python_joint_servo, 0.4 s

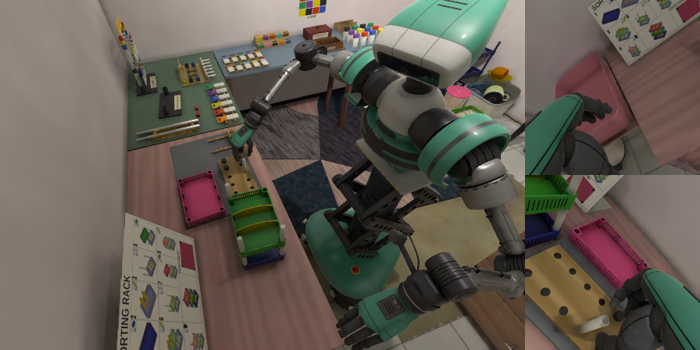R joints 71 78 -79 115 58 -46 34, 499 -290 118, 1 -1 -100, 97 24 1, 22, tips 15 22 125, 15 73 125, 7 43 74, -10 40 66, -22 39 60. L joints -5 57 34 123 62 -85 12, 426 418 236, 0 -1 -100, -100 1 0, 96, tips 15 12 123, 21 -106 124, 4 -106 125, -13 -107 122, -28 -104 102. Torso joints 247. Base. Camera 668 486 907, -20 -62 -76, -94 35 -4
right.servo_j([1.239, 1.361, -1.384, 2.007, 1.016, -0.804, 0.590])
right.gripper.move(0.022)
right.move_thumb(0.015, 0.022, 0.125)
right.move_index(0.015, 0.073, 0.125)
right.move_middle(0.007, 0.043, 0.074)
right.move_ring(-0.010, 0.040, 0.066)
right.move_little(-0.022, 0.039, 0.060)
left.servo_j([-0.094, 0.999, 0.590, 2.142, 1.086, -1.488, 0.201])
left.gripper.move(0.096)
left.move_thumb(0.015, 0.012, 0.123)
left.move_index(0.021, -0.106, 0.124)
left.move_middle(0.004, -0.106, 0.125)
left.move_ring(-0.013, -0.107, 0.122)
left.move_little(-0.028, -0.104, 0.102)
torso.move(0.247)
base.move(0.000, 0.000, 0.000)

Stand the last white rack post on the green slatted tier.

right.servo_j([1.204, 1.337, -1.400, 1.974, 0.980, -0.770, 0.603])
right.gripper.move(0.010)
right.move_thumb(0.015, 0.030, 0.125)
right.move_index(0.015, 0.067, 0.125)
right.move_middle(0.006, 0.043, 0.075)
right.move_ring(-0.010, 0.040, 0.065)
right.move_little(-0.021, 0.039, 0.059)
